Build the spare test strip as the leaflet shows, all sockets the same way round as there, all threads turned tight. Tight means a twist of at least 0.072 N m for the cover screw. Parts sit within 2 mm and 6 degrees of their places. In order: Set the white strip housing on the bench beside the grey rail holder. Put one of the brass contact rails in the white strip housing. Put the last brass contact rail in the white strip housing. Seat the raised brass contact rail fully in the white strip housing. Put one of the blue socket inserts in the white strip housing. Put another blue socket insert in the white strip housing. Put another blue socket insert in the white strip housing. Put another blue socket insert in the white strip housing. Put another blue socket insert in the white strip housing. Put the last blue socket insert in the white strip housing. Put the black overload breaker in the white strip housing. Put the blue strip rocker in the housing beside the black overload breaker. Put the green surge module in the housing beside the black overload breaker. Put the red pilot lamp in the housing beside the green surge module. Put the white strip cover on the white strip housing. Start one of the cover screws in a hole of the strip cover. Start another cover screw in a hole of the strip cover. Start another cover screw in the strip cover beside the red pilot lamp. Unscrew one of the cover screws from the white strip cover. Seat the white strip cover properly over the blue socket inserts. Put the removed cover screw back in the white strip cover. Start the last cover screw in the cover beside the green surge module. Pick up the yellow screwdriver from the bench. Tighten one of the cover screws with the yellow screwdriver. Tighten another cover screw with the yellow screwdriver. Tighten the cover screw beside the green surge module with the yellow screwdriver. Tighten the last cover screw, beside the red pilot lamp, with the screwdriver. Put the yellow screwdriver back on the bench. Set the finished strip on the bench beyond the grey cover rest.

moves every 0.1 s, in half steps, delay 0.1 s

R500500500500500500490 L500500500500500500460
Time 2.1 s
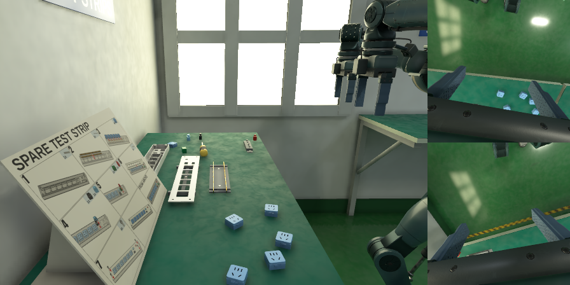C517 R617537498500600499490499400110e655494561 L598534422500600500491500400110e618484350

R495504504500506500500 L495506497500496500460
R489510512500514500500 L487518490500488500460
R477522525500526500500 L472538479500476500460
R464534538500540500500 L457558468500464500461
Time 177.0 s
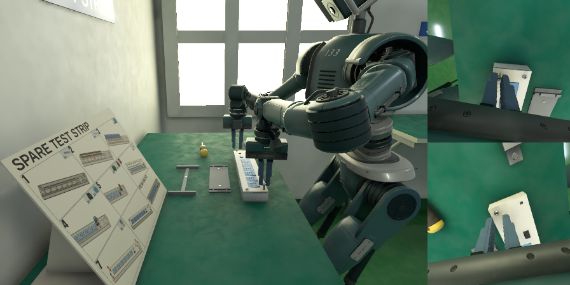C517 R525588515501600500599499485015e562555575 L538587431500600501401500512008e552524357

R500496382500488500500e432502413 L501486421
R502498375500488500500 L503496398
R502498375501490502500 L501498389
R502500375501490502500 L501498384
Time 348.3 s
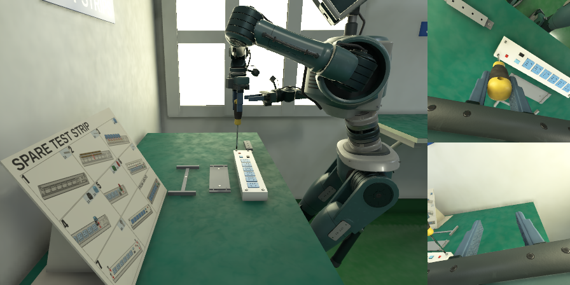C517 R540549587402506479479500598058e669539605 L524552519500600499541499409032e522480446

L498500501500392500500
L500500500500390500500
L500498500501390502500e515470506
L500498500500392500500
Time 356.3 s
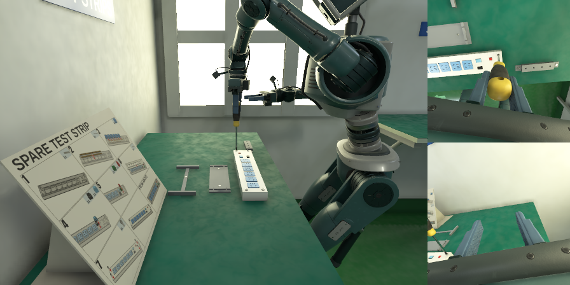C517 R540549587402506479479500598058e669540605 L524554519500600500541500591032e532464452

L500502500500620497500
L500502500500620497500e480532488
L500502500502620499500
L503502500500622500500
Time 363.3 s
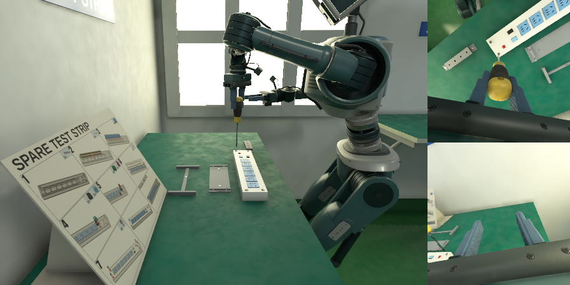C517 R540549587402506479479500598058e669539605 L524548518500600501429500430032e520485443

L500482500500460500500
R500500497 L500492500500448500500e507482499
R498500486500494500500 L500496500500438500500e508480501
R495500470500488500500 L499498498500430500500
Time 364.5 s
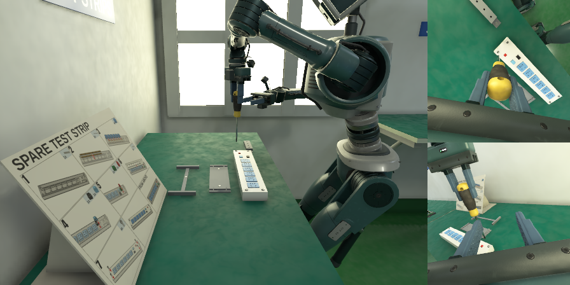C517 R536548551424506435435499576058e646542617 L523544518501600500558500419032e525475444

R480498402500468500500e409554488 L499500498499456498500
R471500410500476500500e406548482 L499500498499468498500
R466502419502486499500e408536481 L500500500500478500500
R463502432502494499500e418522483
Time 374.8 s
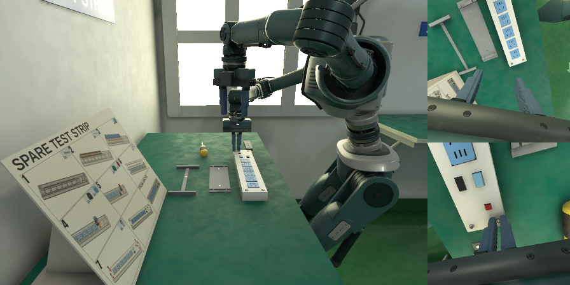C517 R525593520501600499400501500007e559537585 L516542447501600500584499446056e550488380

R500500500500510500500
R500500500500508500500
R500500500500506500500
R500500500500504500500
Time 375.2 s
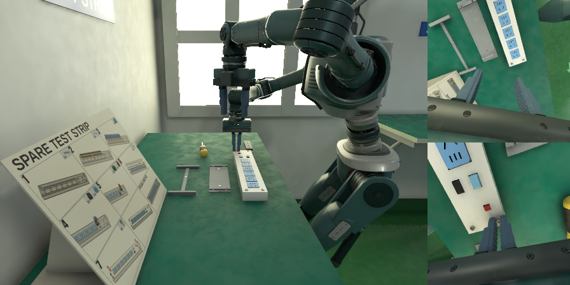C517 R525593520501600499400501507007e560538585 L516542447501600500584499446056e550488380

R500500500500504500500
R500500500500504500500
R500500500500504500500
R500500500500506500500
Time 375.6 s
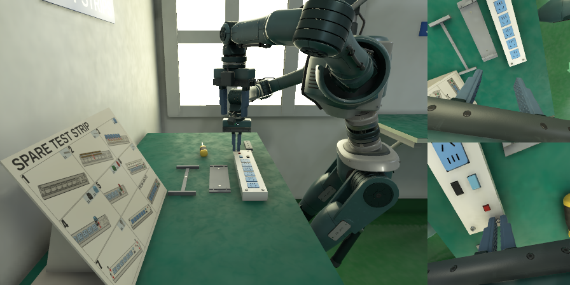C517 R525593520501600499401501510007e560538585 L516542447501600500584499446056e550488380

R500500500500510500500
R500500500500516500500
R500500500500518500500
R500500500500516500500
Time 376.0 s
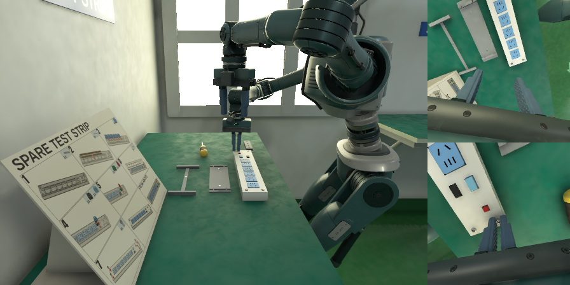C517 R525593520501600499402501517007e560538585 L516542447501600500584499446056e550488380

R500500500500510500500
R500500500500508500500
R500500500500508500500
R500500500500508500500
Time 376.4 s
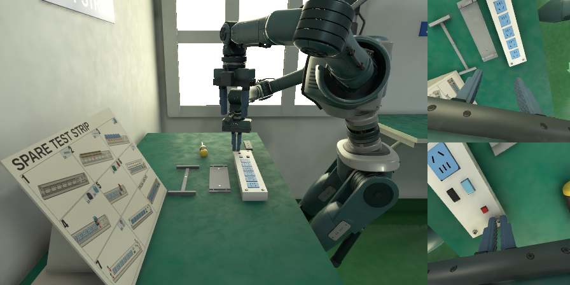C517 R525593520501600499403501526007e560539585 L516542447501600500584499446056e550488380

R500500500500508500500
R500500500500508500500
R500500500500510500500
R500500500500500500500
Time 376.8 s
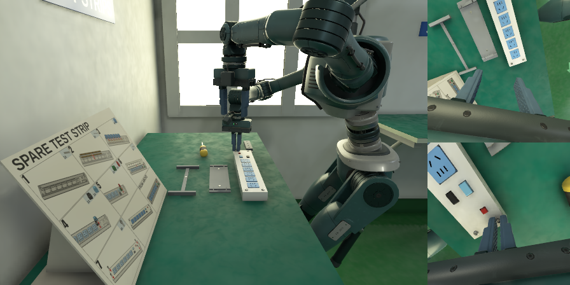C517 R525593520501600499405501532007e560539585 L516542447501600500584499446056e550488380

hold
hold
hold
hold
R500500500500500500511
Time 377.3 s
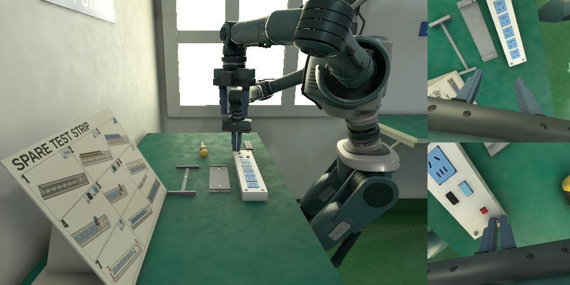C517 R525593520501600499405501532007e560539585 L516542447501600500584499446056e550488380

hold
hold
hold
hold
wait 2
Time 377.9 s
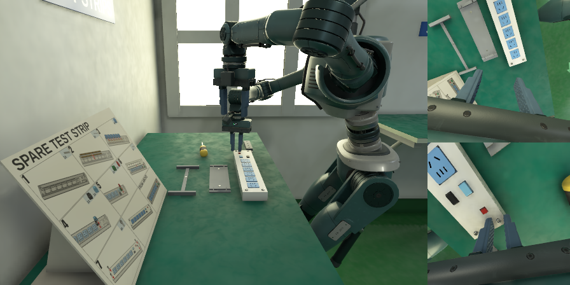C517 R525593520501600499405501532018e560539585 L516542447501600500584499446056e550488380

hold
R500488500
R503478503
R517474520500508500500
R536478540500518500540
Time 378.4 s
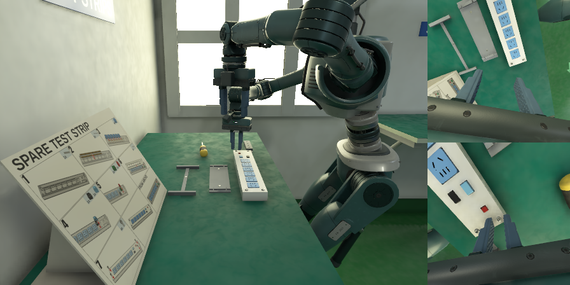C517 R525590520501600499405501532018e560538585 L516542447501600500584499446056e550488380

R554486561500526500540
R567496577500532500540
R571502581500536500540
R570502580500536500540
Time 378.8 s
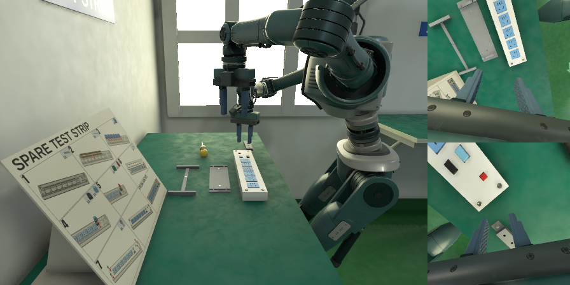C517 R536587532500600499412500548040e569538598 L516542447502600500584499446056e550488379

R561502569500530497540
R551502557500524497540
R531504537500516500533
R517508520500508500500
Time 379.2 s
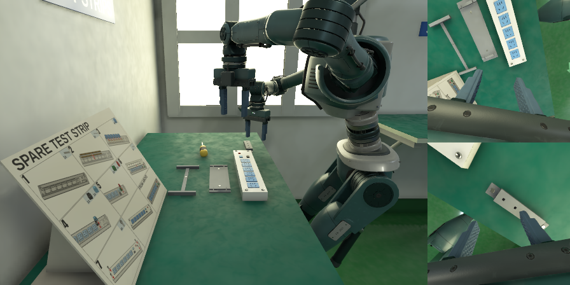C517 R549587547500600499426501567076e585537612 L516541447502600500584499446056e550488379

R506506508502504499500
hold
hold
R500500500
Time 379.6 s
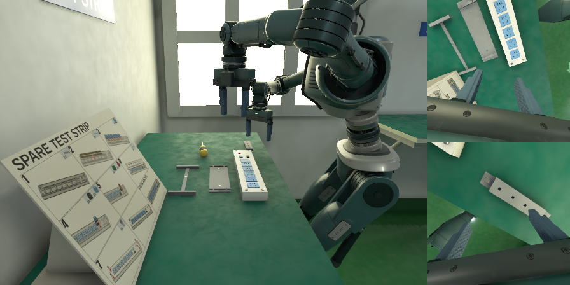C517 R551588550500600500429500570100e588537614 L516542447502600500584499446056e550488379

hold
B500500506
B500501516
B500502528
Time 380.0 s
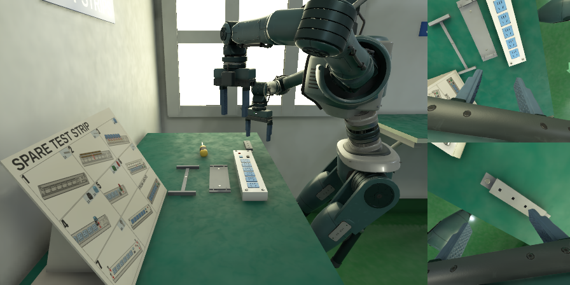C517 R551588549500600500428500569100e587537614 L516541445501600500585499447056e550488379

B500503539
B501503549
B501504557
B500504564
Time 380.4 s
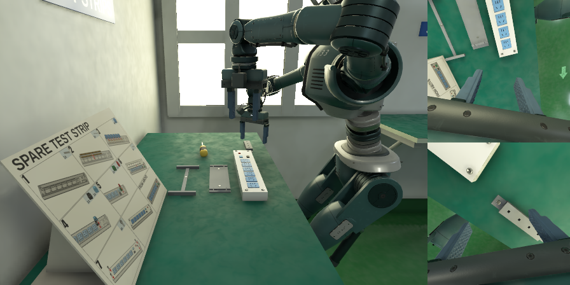C517 R544588539500600500420500560100e574537608 L523541431501600500591499458056e563488371

B500505571
B500505575
B500505577
B500505578
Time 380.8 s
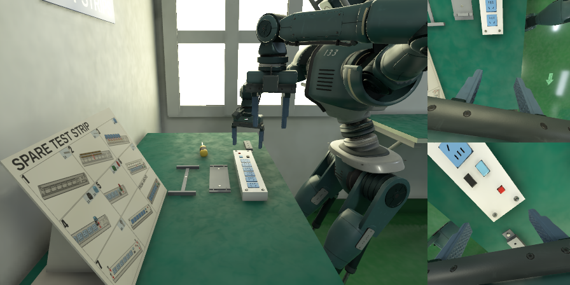C517 R535588519500600500409500541100e550537594 L537542410501600501598499479056e589488360

B501505577
B501505575
B500505571
B500505564
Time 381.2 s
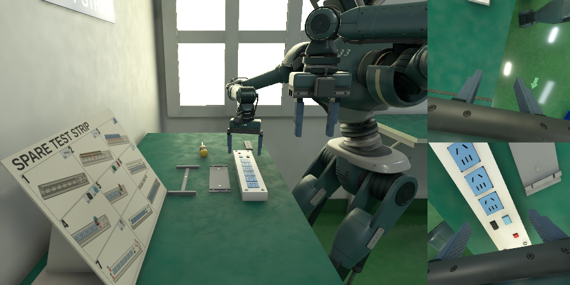C517 R530588496500600500402500519100e527537573 L558542390501600501600499502056e620488354

B500504557
B500503548
B500502539
B501502528
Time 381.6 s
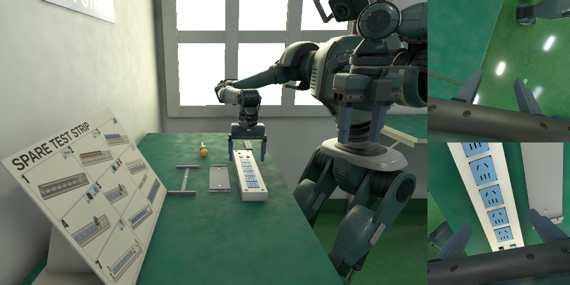C517 R530588480500600500400500502100e514537553 L575542380501600501598499518056e644488354

B501501516
hold
hold
hold
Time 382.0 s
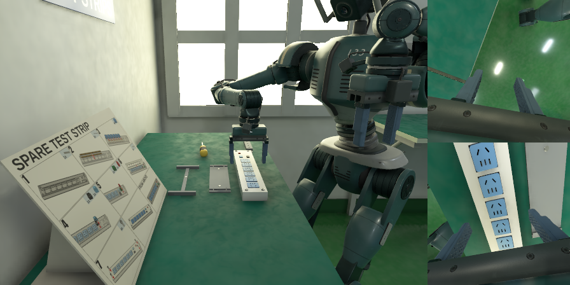C517 R531588476500600500400500498100e510537547 L579542378501600501597499522056e651488355

hold
R500510500
R500524503
R500536503
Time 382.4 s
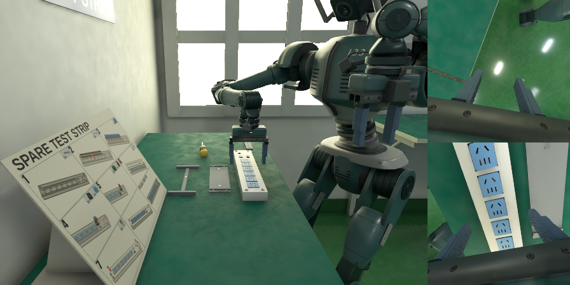C517 R531590476500600500400500498100e511537547 L579542378501600501598499522056e651488355

R500542503500502500500
R500538503
R500528503
R500514500
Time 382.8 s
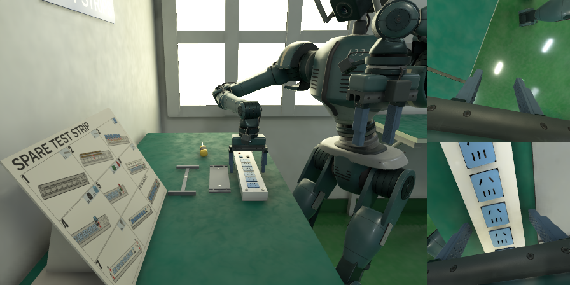C517 R531598476500600500400500499100e512540548 L579542378501600501598499522056e651488355

hold
hold
R500500500500500500460
R500500500500500500460
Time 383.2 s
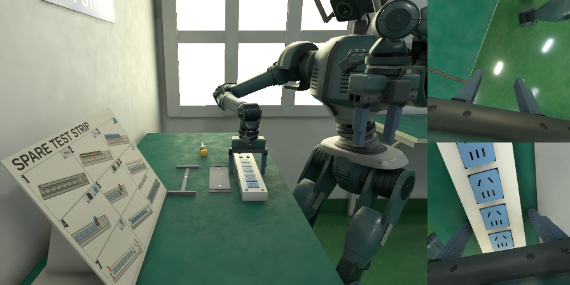C517 R531599476500600500400500499099e513541548 L579542378501600501598499522056e651488355

R500500500500500500460
R500500500500500500460
R500500500500500500460
R500500500500500500490
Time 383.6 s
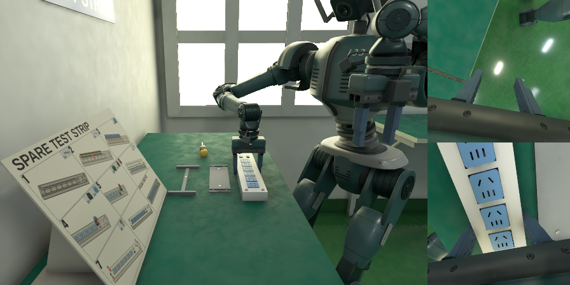C517 R531599476500600500400500499072e513541548 L579542378501600501598499522056e651488355

R500500500500500500490
R500500500500500500490
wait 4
R500490500
R498474501
R494450502
R484434506
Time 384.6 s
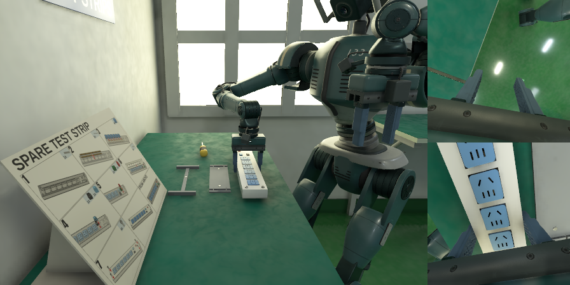C517 R530596477500600501400500499072e512540548 L579542378501600501598499522056e651488355

R451444520
R419466537
R401486547
R394494548
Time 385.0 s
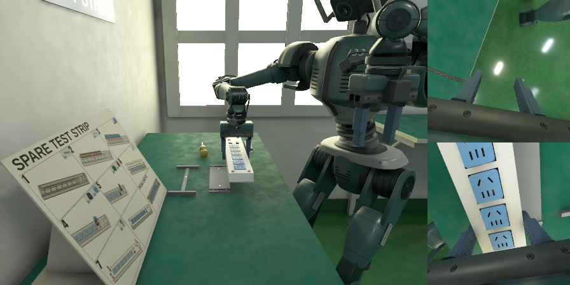C517 R518586482500600500400500499072e512533554 L579541378501600501598499522056e651488355

R391498548
R390498546
R390498543
R388496537
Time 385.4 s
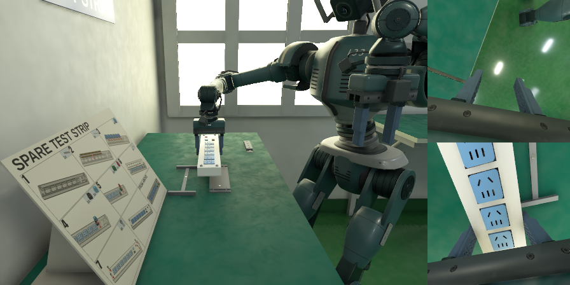C517 R494586493500600500400500499072e514528563 L579541378501600501598499522056e651488355

R387496530500502500500
R386496523
R384498514
R384498509
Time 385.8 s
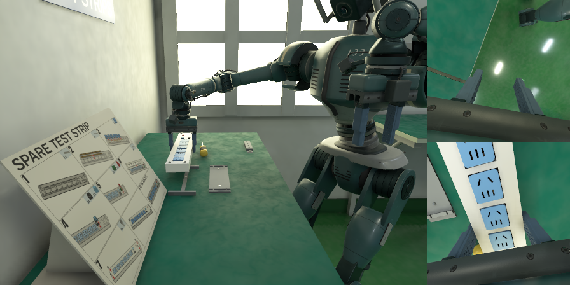C517 R469586499501600500400501500072e513527560 L579541378501600501598499522056e651488355

R392506505500502503500
R403516503
R440536501
R475548498
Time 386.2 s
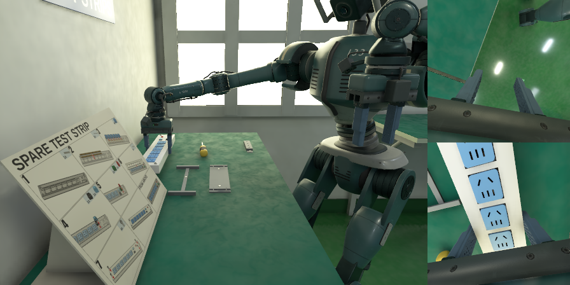C517 R447590501501600499400501501072e508528546 L579542378501600501598499522056e651488355

R496544498
R500530497
R500518497
R500510497
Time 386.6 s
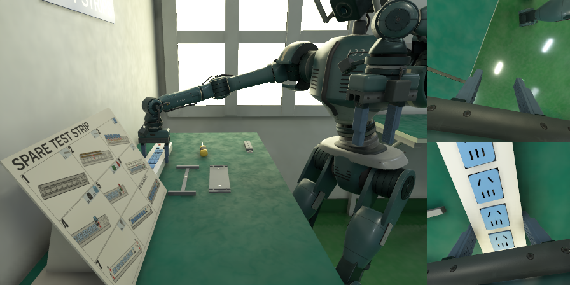C517 R446599501500600500400500501072e507531541 L579541378501600501598499522056e651488355

hold
R500500500500500500500
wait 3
R500504500500500500522
hold
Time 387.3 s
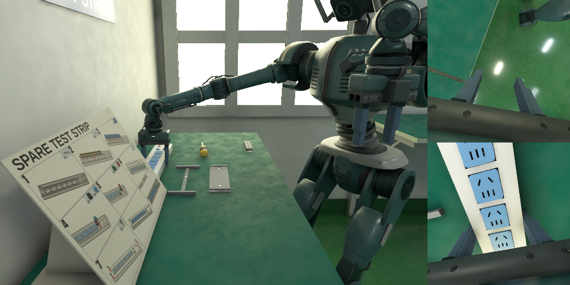C517 R446600501500600500400500501072e507532540 L579542378501600501598499522056e651488355

hold
hold
hold
hold
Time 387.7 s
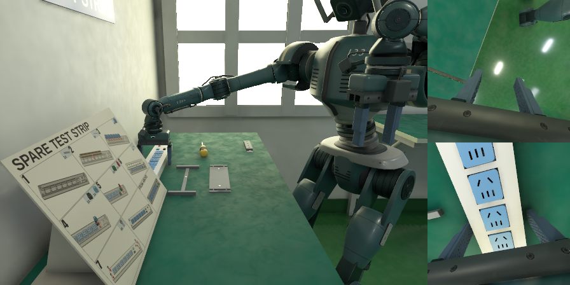C517 R446600501500600500400500500094e507532540 L579542378501600501598499522056e651488355

hold
R501490502
R501476502
R500456500
R504440499
R526434506
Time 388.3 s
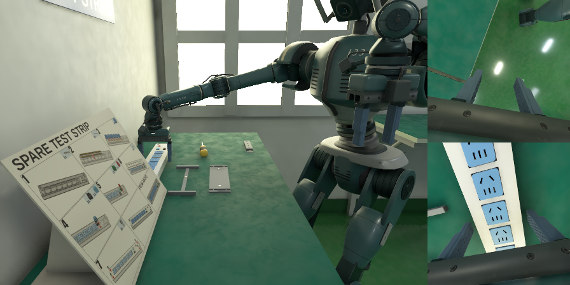C517 R446595501500600500400500500094e507530542 L579542378501600501598499522056e651488355

R554442517
R580462527
R597482531
R604492533
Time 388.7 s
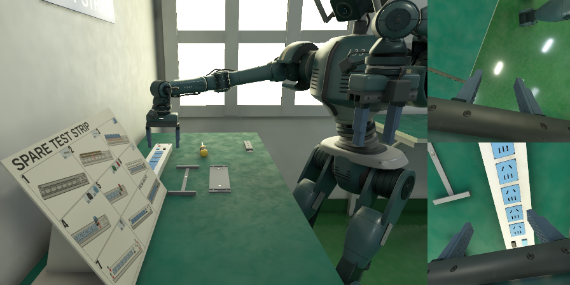C517 R456583504499600500400499500094e510526555 L579542378501600501598499522056e651488355

R604492533
R604492533
R601494530
R587494526499502496500
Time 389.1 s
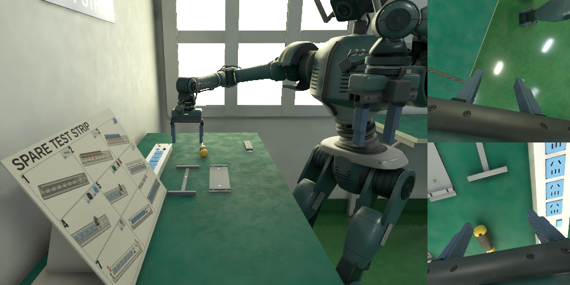C517 R479580511499600500400499500094e519522573 L579542378501600501598499522056e651488355

R571496522
R548498514
R531498508
R515498506
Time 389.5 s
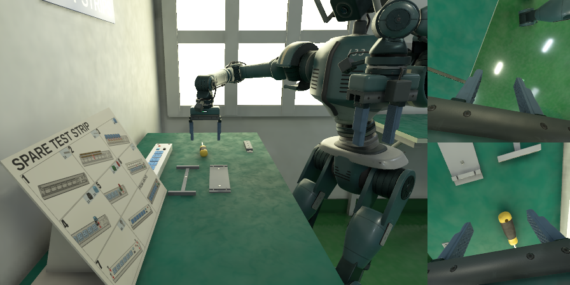C517 R494579515500600500400500501094e526518582 L579542378501600501598499522056e651488355

hold
R500502500
hold
hold
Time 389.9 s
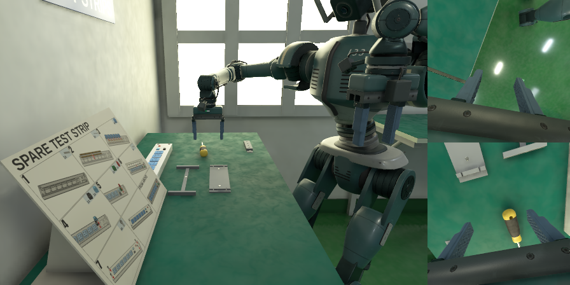C517 R496579516501600500400501501094e527518583 L579542378501600501598499522056e651488355

hold
hold
hold
hold
